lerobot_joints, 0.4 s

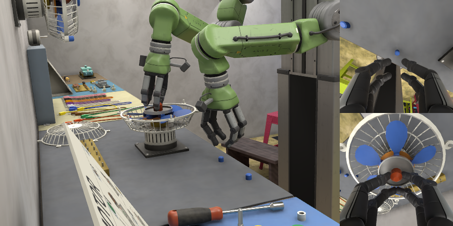R joints -31 -21 39 93 121 131 99, 405 -60 136, 19 -11 -98, 50 87 0, 18, tips 18 -17 145, 18 17 145, -18 4 141, -18 -5 141. L joints -13 -49 54 84 145 121 -88, 267 125 56, -15 -8 -98, 50 -87 0, 21, tips 19 18 147, 18 -19 146, -18 -19 147, -18 19 146. Torso joints 847. Base. Camera 702 1013 355, -30 -93 -22, -94 32 -7
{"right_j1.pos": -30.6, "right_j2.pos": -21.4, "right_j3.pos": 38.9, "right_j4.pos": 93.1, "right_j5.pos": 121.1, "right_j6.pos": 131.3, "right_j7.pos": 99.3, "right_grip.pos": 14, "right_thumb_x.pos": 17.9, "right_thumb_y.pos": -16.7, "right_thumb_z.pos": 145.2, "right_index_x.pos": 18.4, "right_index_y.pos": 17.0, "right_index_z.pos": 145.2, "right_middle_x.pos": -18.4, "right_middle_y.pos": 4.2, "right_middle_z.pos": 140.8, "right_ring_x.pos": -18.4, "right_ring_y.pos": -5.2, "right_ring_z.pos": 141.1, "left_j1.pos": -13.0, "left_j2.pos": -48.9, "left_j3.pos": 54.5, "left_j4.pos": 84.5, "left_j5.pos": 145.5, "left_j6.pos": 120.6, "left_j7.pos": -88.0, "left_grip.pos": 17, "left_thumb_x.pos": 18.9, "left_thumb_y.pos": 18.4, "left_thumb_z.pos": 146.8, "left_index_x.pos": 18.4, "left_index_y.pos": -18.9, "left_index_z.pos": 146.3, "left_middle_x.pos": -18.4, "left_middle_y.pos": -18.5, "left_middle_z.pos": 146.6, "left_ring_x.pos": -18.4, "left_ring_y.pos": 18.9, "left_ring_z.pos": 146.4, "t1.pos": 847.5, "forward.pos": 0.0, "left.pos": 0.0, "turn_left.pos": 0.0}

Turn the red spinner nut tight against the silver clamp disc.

{"right_j1.pos": -31.1, "right_j2.pos": -18.3, "right_j3.pos": 38.2, "right_j4.pos": 90.9, "right_j5.pos": 113.5, "right_j6.pos": 139.9, "right_j7.pos": 116.6, "right_grip.pos": 3, "right_thumb_x.pos": 18.7, "right_thumb_y.pos": 15.1, "right_thumb_z.pos": 127.2, "right_index_x.pos": 18.4, "right_index_y.pos": -27.7, "right_index_z.pos": 116.1, "right_middle_x.pos": -18.4, "right_middle_y.pos": -26.3, "right_middle_z.pos": 119.3, "right_ring_x.pos": -18.4, "right_ring_y.pos": 25.8, "right_ring_z.pos": 119.5, "left_j1.pos": -13.0, "left_j2.pos": -48.8, "left_j3.pos": 54.4, "left_j4.pos": 84.4, "left_j5.pos": 145.5, "left_j6.pos": 120.6, "left_j7.pos": -87.9, "left_grip.pos": 17, "left_thumb_x.pos": 18.9, "left_thumb_y.pos": 18.2, "left_thumb_z.pos": 146.4, "left_index_x.pos": 18.4, "left_index_y.pos": -18.6, "left_index_z.pos": 146.4, "left_middle_x.pos": -18.4, "left_middle_y.pos": -18.9, "left_middle_z.pos": 146.7, "left_ring_x.pos": -18.4, "left_ring_y.pos": 18.6, "left_ring_z.pos": 146.4, "t1.pos": 847.6, "forward.pos": -0.1, "left.pos": -0.1, "turn_left.pos": 0.0}
